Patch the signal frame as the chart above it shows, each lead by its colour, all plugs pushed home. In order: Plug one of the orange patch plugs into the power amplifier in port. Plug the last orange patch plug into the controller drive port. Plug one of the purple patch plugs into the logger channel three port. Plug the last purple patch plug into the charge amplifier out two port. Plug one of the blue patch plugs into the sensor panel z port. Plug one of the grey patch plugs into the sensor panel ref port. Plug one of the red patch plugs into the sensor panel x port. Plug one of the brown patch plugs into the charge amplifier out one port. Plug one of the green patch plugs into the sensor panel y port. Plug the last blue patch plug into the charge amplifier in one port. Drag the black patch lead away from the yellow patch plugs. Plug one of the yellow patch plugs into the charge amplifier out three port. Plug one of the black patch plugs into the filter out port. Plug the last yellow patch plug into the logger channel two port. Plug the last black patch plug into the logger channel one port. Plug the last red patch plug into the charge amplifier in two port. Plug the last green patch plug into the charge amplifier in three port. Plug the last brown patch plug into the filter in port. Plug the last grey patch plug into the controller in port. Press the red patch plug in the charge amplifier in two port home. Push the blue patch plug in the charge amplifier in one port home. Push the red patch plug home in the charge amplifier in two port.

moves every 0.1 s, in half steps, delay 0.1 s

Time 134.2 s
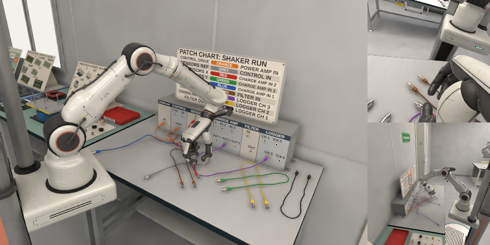C524 R523662495512595473407501462007t524546655i525588657m509562605r486557593l470555585e467550485

R495530455502544510500
R497516474502524505500
R497504492501508503500
hold
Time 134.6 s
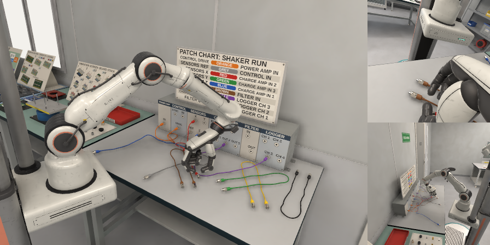C524 R522667489501596472401496484007t524546655i525588657m509562605r486557594l470555585e473555480

hold
R489516481
R479534465500498500500
R482538469
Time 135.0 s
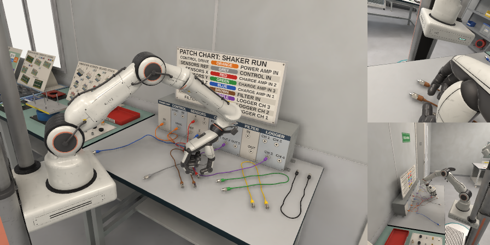C524 R520671485501596472402496483007t524546655i525588657m509562605r486557594l470555585e473554479

R490532484
R495526493
R496520498
R500512500
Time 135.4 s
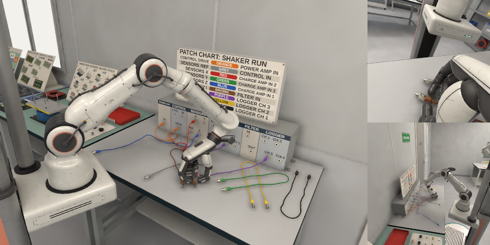C524 R519677483501596472402496483007t524546655i525588657m509562605r486557594l470555585e475556479

R500506500
hold
hold
R495500497t500501501i501498500
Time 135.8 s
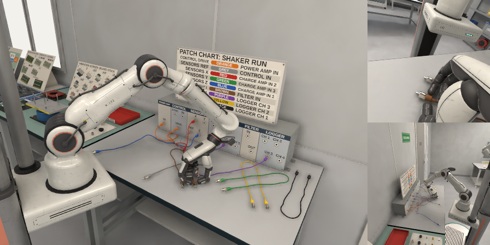C524 R519678484501596472402496483006t525547654i525588657m509562605r486557594l470555585e475556479

Rt500503499i501495498m500500499r500500499l500500499
R495500497t501509497i502489495m500500496r500500496l500500496
Rt501515494i502485492m500500495l501500496
R498498499t501514494i502487493m500500495r500500496l501501496
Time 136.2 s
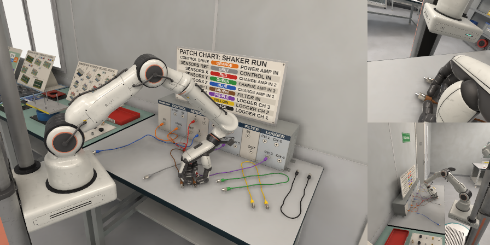C524 R518678483501596472402496483000t525552653i526581654m509562602r486557591l470556582e475556479

R500496500t501509497i502492497m500500496r500500496l501501496
R500494500t501504499i501495499m500500496r500500496
R498490499t500503499i500496499m500500496r500501496l501501497
R498484499i500496498m500500496r500501496l500501497
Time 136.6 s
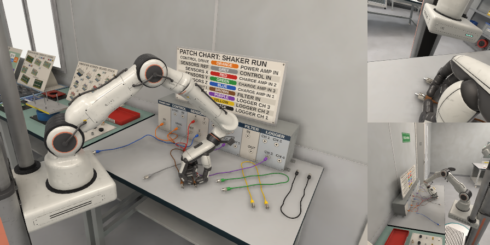C524 R518677483501596472402496483000t525553653i526581655m509562596r486557586l470557577e474555479

R500478500499496497500t500506498i501494498m500500496r500501496l500501497
R506470505496482496500m500500496r499501496l500501497
R512462512491464491500m500501496l500501497
R516452521488450488500t500508497i501492497r499502498
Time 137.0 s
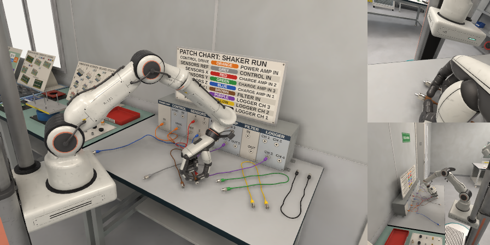C524 R520671485508595470405499469000t525553654i526580656m509563591r486558581l470558574e470551481

R520444528487440487500t501509496i502491495m500501498l500501499
R524442532489436490500t501511495i502489494r500502499
R527440536490434493500t501513494i502488493r500502499
R525440539491434496500t501514493i502486492
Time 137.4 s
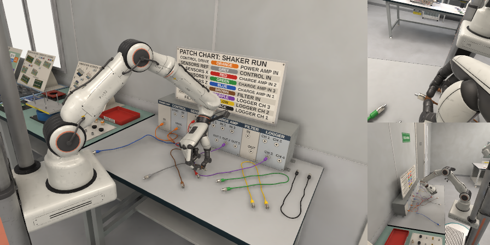C524 R527658492530592473430502429000t525553654i526580656m509564589r486560580l469559572e458543486

R525444544490436497500t502516492i503485491
R526448546490436497500
R529452550490434497500
R529456554489436495500
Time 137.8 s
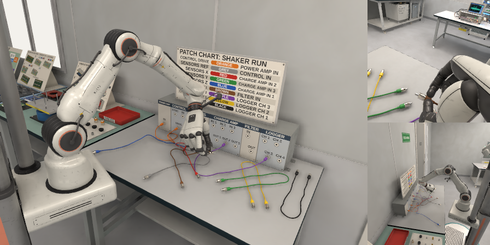C524 R533648501540590484466498406000t525553654i526580656m509564589r486561580l469559572e450537487

R530462562489436495500
R526476564489434495500
R522494564491436496500
R515526565492434498500
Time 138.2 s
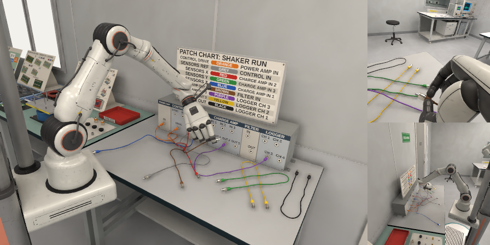C524 R540642518547588500520489403000t525553654i526580656m509564589r486561580l469559572e441532487

R507556566493434501500
R497578565495436506500
R486586569497436510500
R481578560499442511500
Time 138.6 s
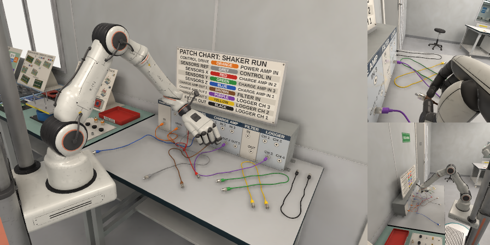C524 R539658534539591517564487425000t525553654i526580656m509564589r486561580l469559572e441533489

R480564546501452512500
R486536524503474508500
hold
R498500499502498501500
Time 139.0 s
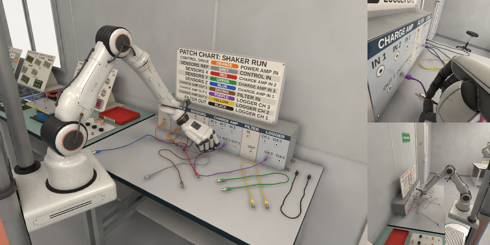C524 R536667541529592525580491440000t525553654i526580656m509564589r486561580l469559572e443535490

R499498497t501511494i502488493m500501499l500500499
R502498501t501507497i502492496r499501498l500501499
R511498519498498504500t500506497i501493496r499501499
R522498537494496508500l501500500
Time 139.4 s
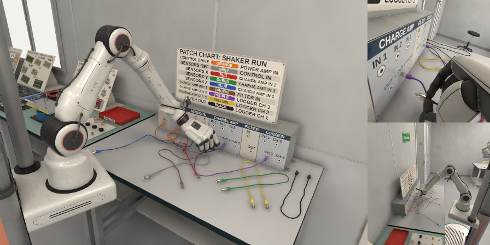C524 R536667542528593525580491441000t525553654i526580656m509564588r485561579l468560572e443534490

R524498546492496507500
R523496543493496505500t501508496i502491495m500500501
R518496531t501510495i502490494
R514496521t501512495i502488494
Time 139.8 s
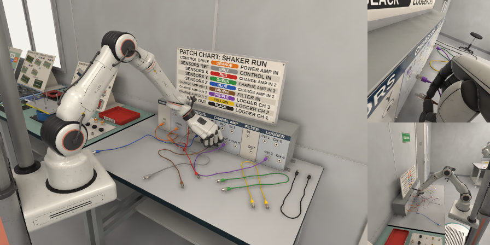C524 R542667552523595520582492444000t525553654i526580656m509565589r485562579l469560572e447540495

R510498512t501513494i502487493
R507496508t501512494
R503496504t501508496i502492495m500500499
R503496504t501506497i502493496
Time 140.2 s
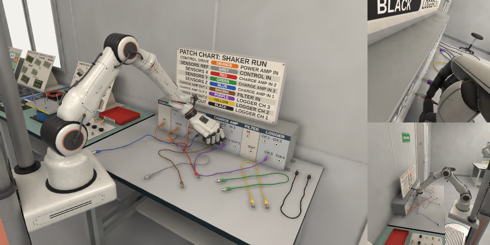C524 R543667554523595520582492444000t525553654i526580657m509565589r485562579l469560572e447541497

Rt501508496i502491495
Rt501510495i502490494
Rt502511494i502488493m500500501
Rt502513494i502486493
Rt503515492i503484491
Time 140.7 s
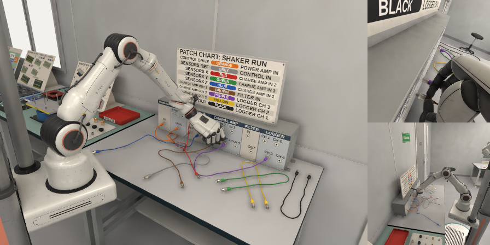C524 R544667555523595521582492444000t524553654i526581656m509564588r485562579l469560572e448542497

R501498503
R503498504
hold
hold
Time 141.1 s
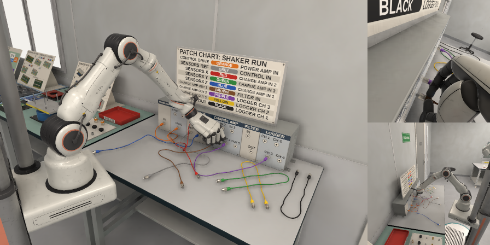C524 R544667555523595521582492444000t524553654i527580657m509565589r485562579l469560572e448542497

hold
R504496506t503519490i503481488
R505494507t503520489i503480487
R506494510t504521489i503479487
R506494514
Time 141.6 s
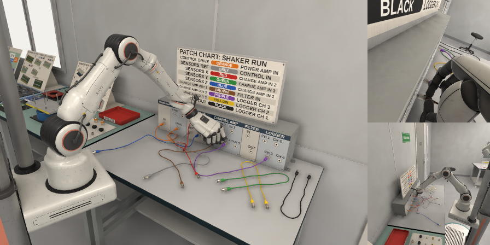C524 R545667555523595521582492444000t523554654i529581657m509565589r485562579l469560572e448542497

R506494514i502478486
R506494514
R506496514
R507496512
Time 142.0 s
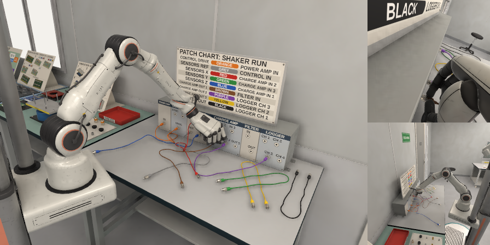C524 R545666557523595521582492444000t521554654i526580657m509565589r485562579l469560572e448543498

hold
hold
R502496501t504511495i502489494
R498498495t499500500i500499500l500500501
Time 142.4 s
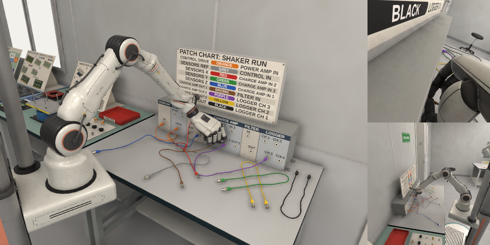C524 R545666557523595521582492444000t521554654i526581657m509565589r485562579l469560572e448543498

Rt500499500i500501500l500500501
Rt500498500i500502500l501500500
Rt500498500i500503500l501500500
Rt500497500i500503500
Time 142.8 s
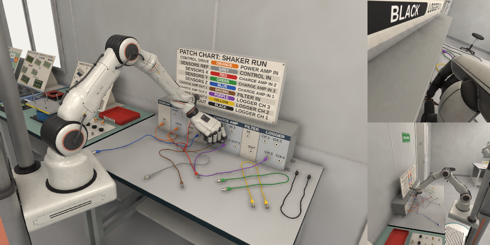C524 R545666557523595521583492444000t521552654i526582657m509565589r485562579l468560572e448543498

Rt501494500i499505500m500498506r501497504l501497503
R499498497t502495500m500497510r500498504l500498503
Rt502497500m500497511r500497509l501499506
Rm499500509r500499506l501499504
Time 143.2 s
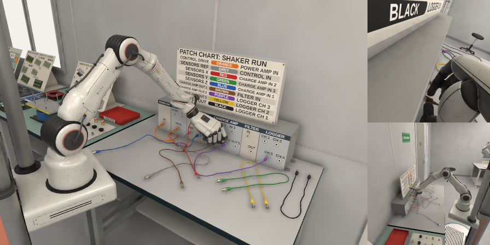C524 R545666557523595521582492444006t522547654i525587657m509562594r486559582l469557574e448543498

Rt501500500m499500503l502497505
Rm500500503r500500503l501498505
Rm500500503r500500503l501498504
R498496495r500500503l501500503
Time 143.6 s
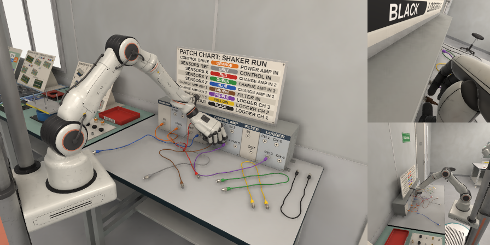C524 R545666557523595521583492444007t524546654i525588657m509561603r486558589l470555581e448543498

R494494490r500500503l501500502
R490488484l500501502
R486474478r500499502
R486458471502500501500
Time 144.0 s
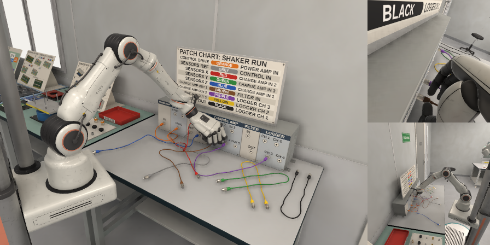C524 R544665555523595521583492444007t524546654i525588657m509561605r486558593l470555584e447541496

R503440459509496500500
R526428448514490498500
R543416432517480497500
R547416423518472495500
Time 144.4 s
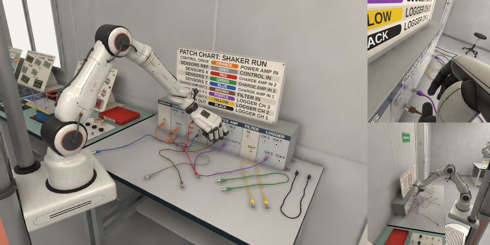C524 R545653547523593527584494447007t524546654i525588657m509561605r486557594l470555585e443532486

R543440423512464495500
R536472433504456496500
R529494445499450497500
R524500452497446496500
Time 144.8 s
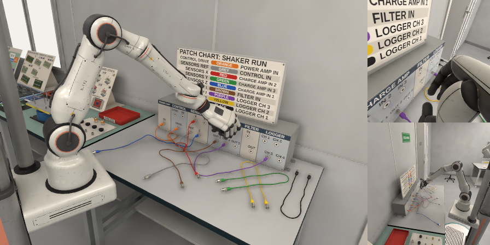C524 R555641531515590541597495476007t524546654i525588657m509561605r486557594l470555585e440525467

R520500459498446495500
R520496461497444496500
R518494464497440496500
R514498467498440495500
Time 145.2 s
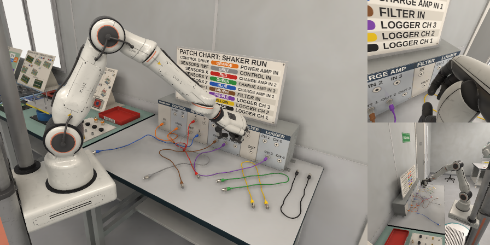C524 R558641523499591542598492518007t524546654i525588657m509561605r486557594l470555585e448527461

R512496468499438493500
R510496467497438492500
R508502462496436494500
R505508458496434494500
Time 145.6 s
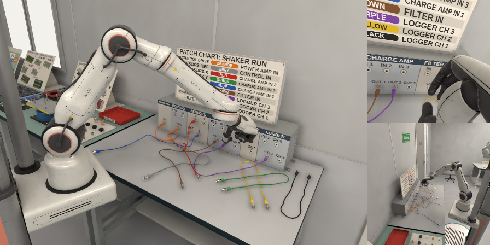C524 R560640515486592536578488561007t524546654i525588657m509561605r486557594l470555585e460534456

R501518453494434495500
R494528453494432495500
R492544449493430496500
R490560448492430498500
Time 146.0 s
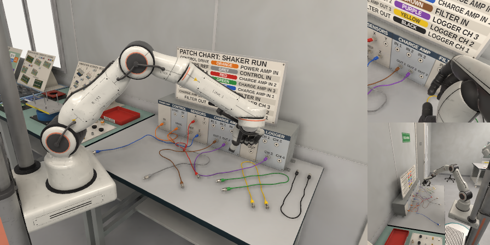C524 R559644506477595523543489589007t524546654i525588657m509561605r486557594l470555585e471544453

R488570447494432499500
R485578446494432499500
R485574450493440501500
R486562462493450501500
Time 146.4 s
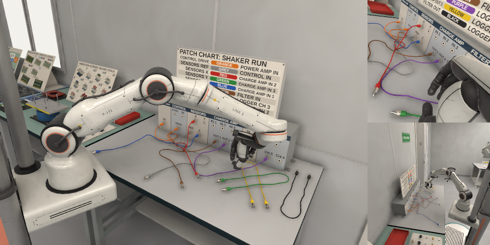C524 R557660491473596503487493599007t524546654i525588657m509561605r486557594l470555585e487568452

R489540477496470500500
hold
hold
R498500504499500502500
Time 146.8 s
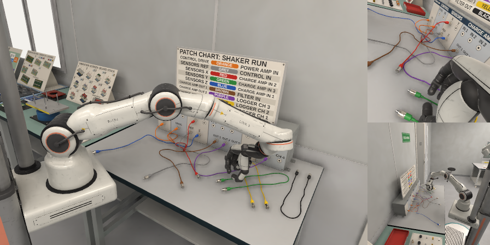C524 R555667486473596496469496595007t524546654i525588657m509561605r486557594l470555585e490574453

R499500502
hold
R494500504
R472514515500498500500
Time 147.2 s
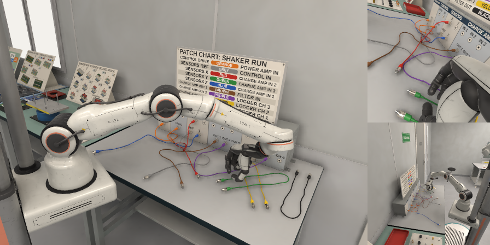C524 R555667486472596495470496595007t524546654i525588657m509561605r486557594l470555585e490575453

R455530527499498502500
R462536523499498502500
R479532512
R492524503
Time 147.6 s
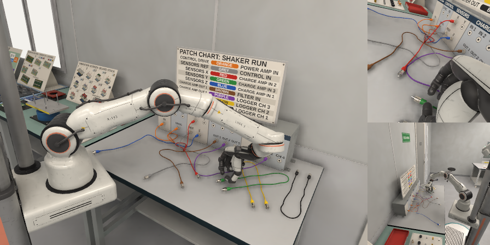C524 R549673490471596494468496595007t524546654i525588657m509561605r486557594l470555585e488572456

R496518500
R498512499
R498506499
Rt500500501i500499500
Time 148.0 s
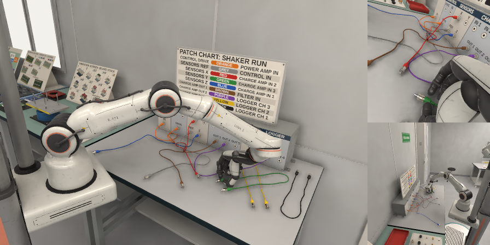C524 R548677491471596495468496595006t525547654i525588657m509561605r486557594l470555585e489573456

hold
hold
R498500499t500501500i501497499
R499500497t500506498i501492497m500501497r500500497l501500497
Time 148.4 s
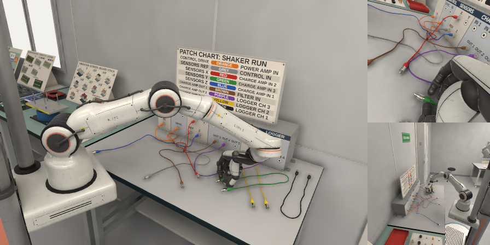C524 R548677491471596495468496595006t525547654i525588657m509561605r486557594l470555585e489573456

Rt501512495i502487494m500500495r500500496l501501496
R498498499t501516493i502485492r500500496
Rt501511496i502490495m500500495r500500496l501501496
Rt500507498i501494498m500500496r500500496
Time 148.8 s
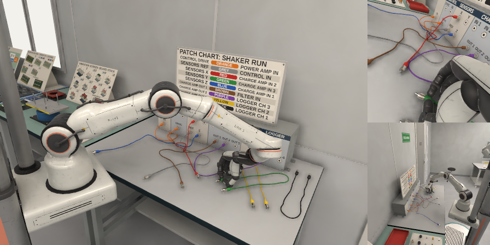C524 R548677490471596495468496595000t525552652i526581654m509561600r486557590l470556581e489573456

R498494499t500503499i501497499m500500496r500501496l501501497
R498490499m500500496r500501496l500501497
R498484499t501505498i501494498m500500496r500501496l500501497
R496476503502502501500m500500496r500501496l500501497
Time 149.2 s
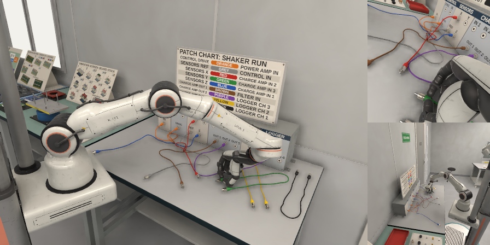C524 R548676490471596495468496595000t525553653i526581655m509562594r486558585l470558577e489573456

R494464517506520505500m500501496r499501496l500501497
R489452530513538511500t501506498l500501497
R490436542518552513500t501507497i501493497m500502498r499502498
R490428551521562512500t501509496i501492496
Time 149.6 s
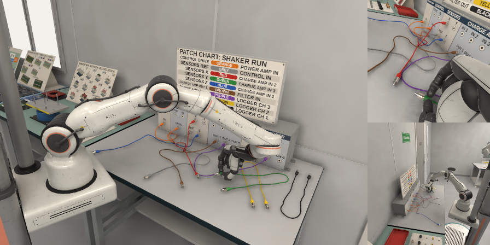C524 R547669494467594504483490598000t525553653i526580655m509563590r486559581l469559573e486567454

R491422558521564512500t501511495i502490495r500502499
R492422556520562510500t501512494i502489494
R494426557515562505500t502514493i503487493
R492430556510562503500t502515492i503485492
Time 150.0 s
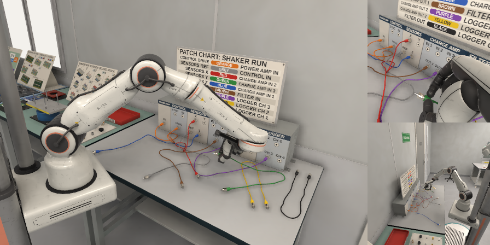C524 R546651510469588535535476591000t525553653i526580656m509564589r486561580l469559572e471544452

R489442550505562503500
R486454547500562504500t502516493
R482470540495558506500
R480480535492556507500
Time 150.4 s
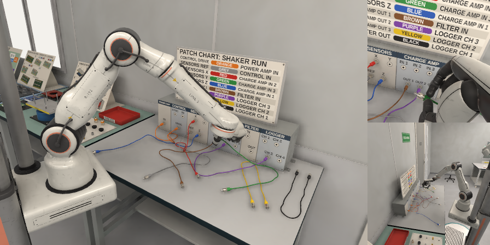C524 R545640522485586548573477565000t525553654i527580656m509564589r486561580l469559572e451528456

R477488529490556511500
R473492527492556512500
R472494529494554513500
R469496531493554514500
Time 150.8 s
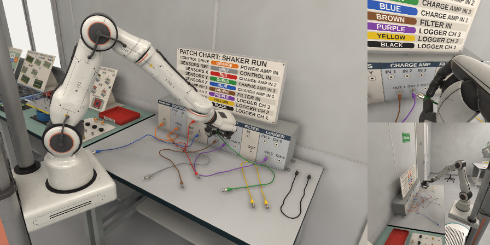C524 R541638528497588547595487530000t525554654i527581656m509564589r486561580l469559572e436521460

R469496536496554513500
R464498540496552513500
R456504543497552514500
R451508549499552515500
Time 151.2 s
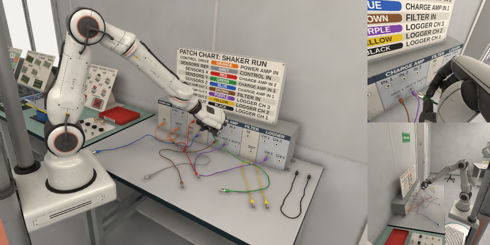C524 R536638535504589545600498495000t525554654i527581657m509564589r486561580l469559572e429520462

R447516558499552515500
R444528564496550516500
R443542566496544513500
R450548560495534511500
